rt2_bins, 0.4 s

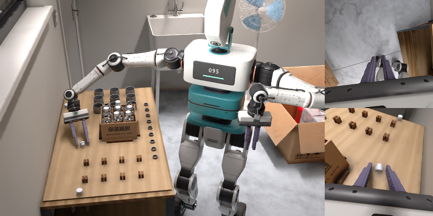R 423 -594 33, 49 51 -71, 72 -69 0, 46. L 363 238 206, 0 0 -100, 36 -93 0, 20. Base. Camera 1655 373 1145, -79 -33 -51, -39 92 0

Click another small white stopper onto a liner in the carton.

0 128 128 125 128 128 128 244 128 128 128 128 128 128 216 128 128 128
